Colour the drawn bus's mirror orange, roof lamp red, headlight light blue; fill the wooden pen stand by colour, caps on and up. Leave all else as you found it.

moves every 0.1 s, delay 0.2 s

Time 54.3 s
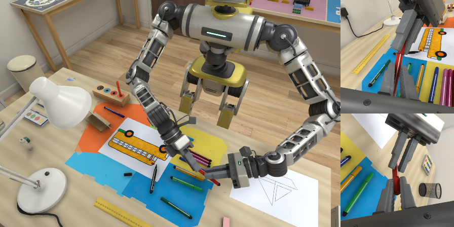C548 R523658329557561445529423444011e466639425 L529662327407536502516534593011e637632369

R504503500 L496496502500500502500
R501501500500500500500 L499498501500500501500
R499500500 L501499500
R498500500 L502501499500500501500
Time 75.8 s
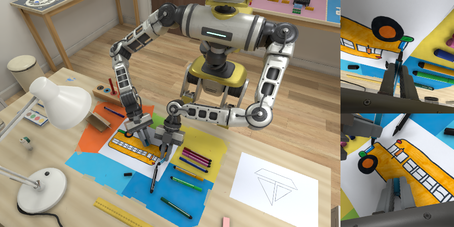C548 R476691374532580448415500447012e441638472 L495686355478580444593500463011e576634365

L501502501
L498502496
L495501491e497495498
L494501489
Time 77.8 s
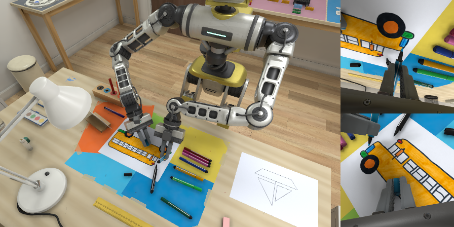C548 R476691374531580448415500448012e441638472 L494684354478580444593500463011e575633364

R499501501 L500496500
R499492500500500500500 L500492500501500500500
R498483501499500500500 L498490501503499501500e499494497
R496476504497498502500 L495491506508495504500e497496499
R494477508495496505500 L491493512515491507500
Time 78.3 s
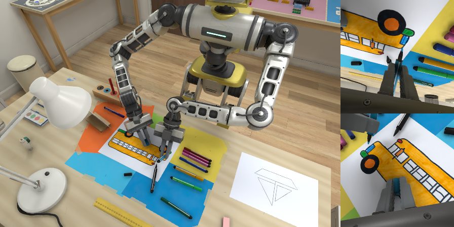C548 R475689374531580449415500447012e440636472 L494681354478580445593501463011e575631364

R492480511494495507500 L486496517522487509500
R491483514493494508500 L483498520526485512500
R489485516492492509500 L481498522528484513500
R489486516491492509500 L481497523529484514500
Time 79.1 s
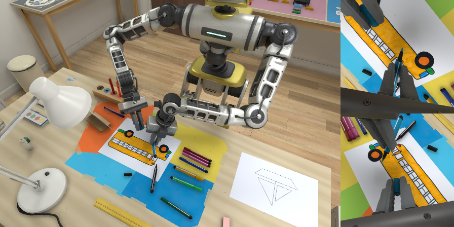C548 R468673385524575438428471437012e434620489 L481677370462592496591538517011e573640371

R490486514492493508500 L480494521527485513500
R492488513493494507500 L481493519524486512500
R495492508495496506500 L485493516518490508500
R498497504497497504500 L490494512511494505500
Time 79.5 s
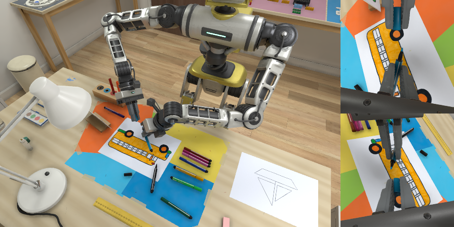C548 R463667392522570432440454434012e433609497 L472674379444580522575539553011e573647378

R499499501 L494496507
L497498504501499501500
hold
hold
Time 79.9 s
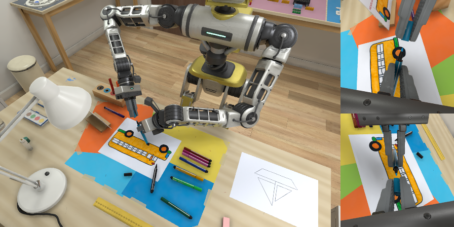C548 R462665393521568430445449434012e433606498 L468672384436572528568535564011e572649380

hold
L500500501
L499498503
L498497506
L496496507
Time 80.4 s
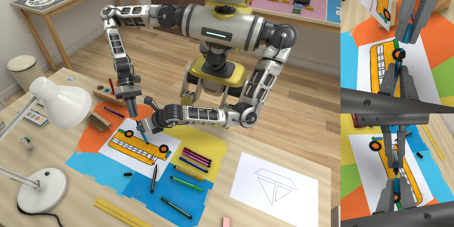C548 R462665393521568430445449434012e433606498 L468672384436572528568535564011e572649381

L496495507
L496495506
L497496505500501500500
L497498504
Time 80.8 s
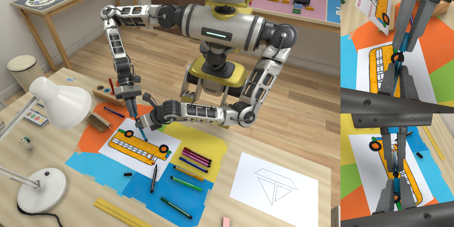C548 R462665393521568430445449434012e433606498 L466670388436572528568535564011e571649381

L499499502
hold
L500500500
hold
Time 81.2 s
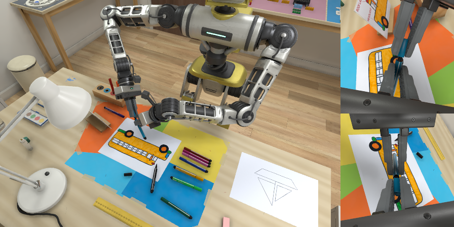C548 R462665393521568430445449434012e433606498 L466669388437572528569535564011e570648382

hold
L499499501
L498498503
R501501499 L497497505
R502502498 L496495507501500501500
R503502497499500499500 L496494508502501502500
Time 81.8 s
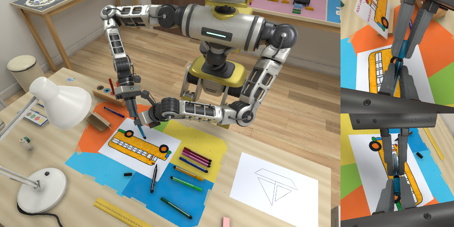C548 R462665393521568430445449434012e433607498 L465669389437572528569535564011e569648382

R504502496 L494492511502502503500
R505503495 L493490513502502504500
R506504494500499498500 L492489514
R507504494 L492489514503503504500
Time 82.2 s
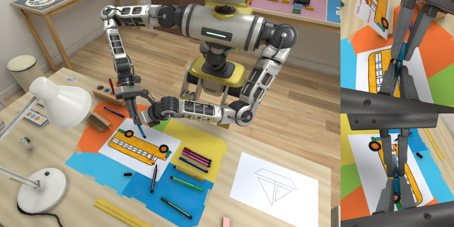C548 R462665393520568430445449434012e433607498 L465668389437573528568535564011e569648382

L492490514
R506503496499499499500 L494491511
R504502497 L495494509502502503500
R502502498 L497497505501501502500
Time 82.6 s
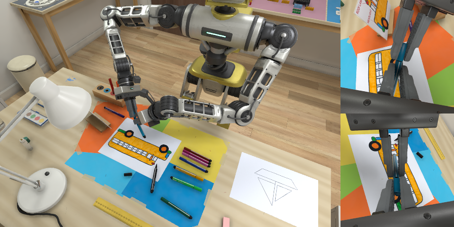C548 R462665393521568430445449434012e433606498 L465668390437572528568535564011e569648382

R501501499500500500500 L499500501500500500500
R500500500 L501501499
L502502497
R499499501
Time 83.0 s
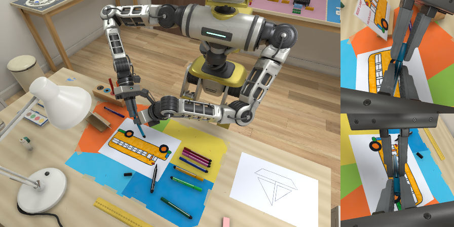C548 R462665393521568430445449434012e433606498 L465668390437572528569535564011e569648382

L501502497499499499500
hold
hold
R499500501 L501502498500500499517
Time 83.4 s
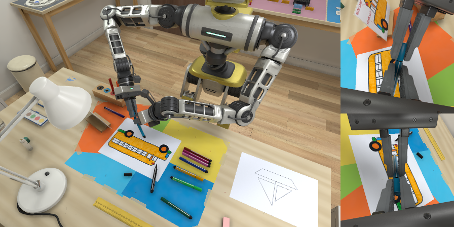C548 R462665393521568430445449434012e433606498 L465668390437572528568535564011e569648382

L501501498
R499499502 L503499498
R499498503 L506495496
R494495509503499503500 L512493489498502498500e508495489
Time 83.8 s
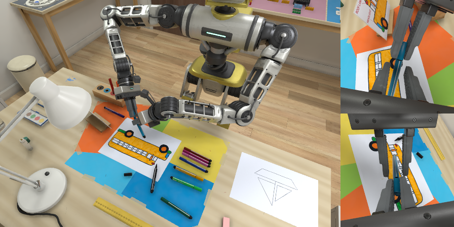C548 R462665394521568430445449434012e433606499 L466668389437572528569535564028e569648382

R487492517506498507500 L518495480494505495500e507489482
R476487529512495514500 L519502471489510490500
R467484540518493520500 L518510465484515485500
R461481547521492524500 L516514460481518481500
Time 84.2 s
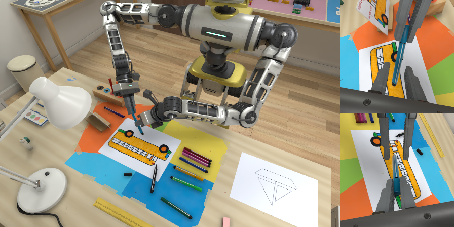C548 R458663399517574435450450429012e433597502 L471667383442577527574535558028e571644375

R458481550523491527500 L515516458478519480500
R456484551524491528500 L515517456476519481500
R456488551524491527500e511477509 L515518454475518483500
R456491550524492527500 L514517454474517484500
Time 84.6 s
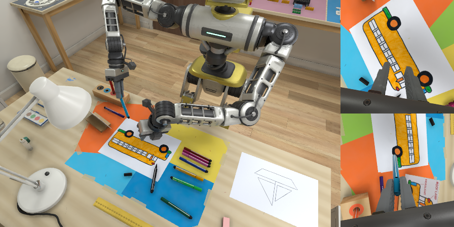C548 R442655419493592462477462411012e438580509 L478673366471595512593525526028e563630370

R458493549523492527500 L512516456474517486500
R467497544520493522500 L510513464478514489500
R479501537514495516500 L507509474484510492500
R492506528508498509500 L503505486491505495500
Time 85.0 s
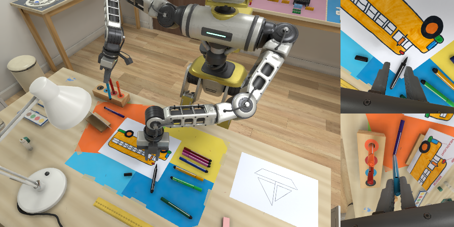C548 R423651442457590494500493400012e443571511 L484681345494597477600505493028e559624369

R503510521 L501502495
R506510515501500501500
R505507509
R502503504
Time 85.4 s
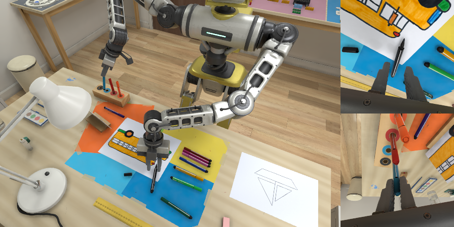C548 R422654452450586499502500400012e446566512 L485682341497595469599499488028e558624370

R501501501 L500500500
hold
hold
R499505499
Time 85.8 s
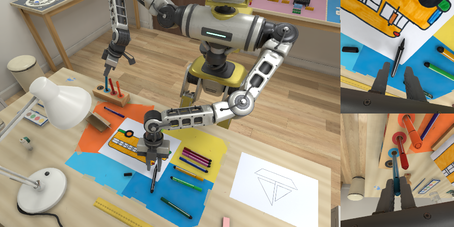C548 R422655453449586499502500400012e446565512 L485682341497595469599500488028e558624370

R498509499
R498509500
R499505500
R502502500
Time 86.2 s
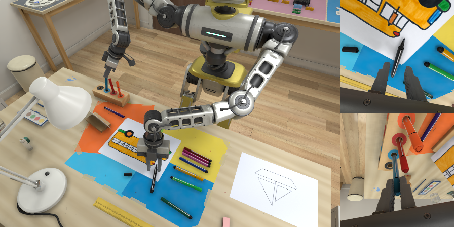C548 R422658453449586499502500400012e444567511 L485682341497595469599500488028e558624370

R502501500500500499500
R498502500500500494500
R491501500500500489500
R487501500500500485500
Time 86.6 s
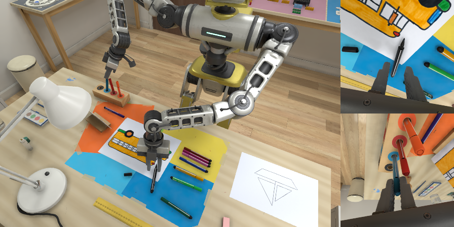C548 R421659453454589499502500400012e444567511 L485682341497595469599500488028e558624370

R486501499500500485500
R491501499500500490500
hold
hold
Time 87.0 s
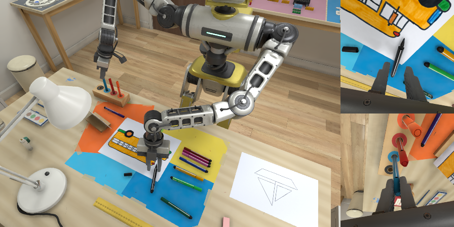C548 R417659453470595499502500400012e445565511 L485682341497595469599500488028e558624370

hold
R500503500 L500506500500501500493
R500506500 L501512500
R500510500 L501519501
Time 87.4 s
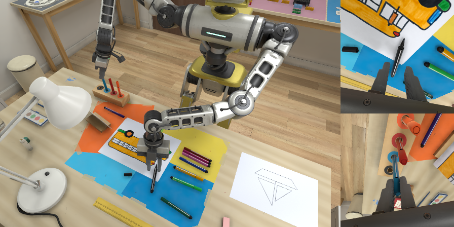C548 R417660453470595499502500400012e445566511 L485683341497595470599500487021e558624370

R500513500 L500522501
R500511500 L500517500
R500508500 L500510500
L500504500
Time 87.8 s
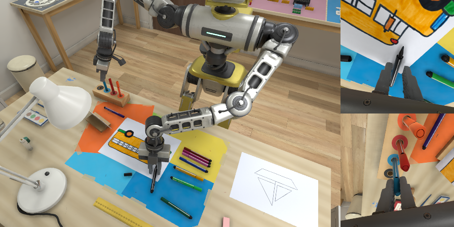C548 R417665453470596499502500400012e443568510 L485691341496595470599500487021e557627373

hold
hold
hold
hold
R500501500500500500512 L500500500500500500479
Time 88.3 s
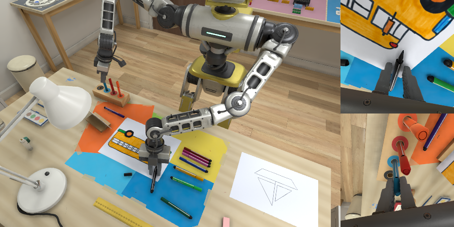C548 R417665453470595499502500400012e443569510 L485692341496595470599500487021e557628373

hold
hold
hold
R499498500 L500498500
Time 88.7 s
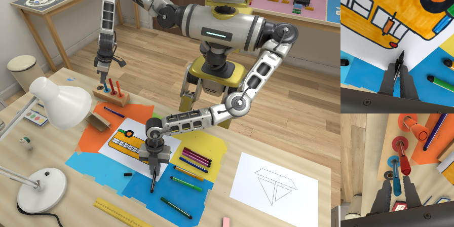C548 R417666453470595499502500400024e443569510 L485692341496595469599500487011e557628373

R500489500 L500491500
R500480500 L500484500e503492493
R500476500 L500480500e503490492
R500477500 L500481500
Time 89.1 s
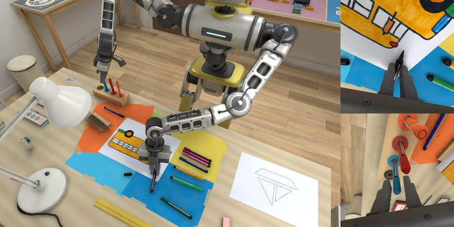C548 R417661453470595499502500400024e444566511 L485688341496595469599500487011e558626371

R500486500 L500488500
hold
hold
hold
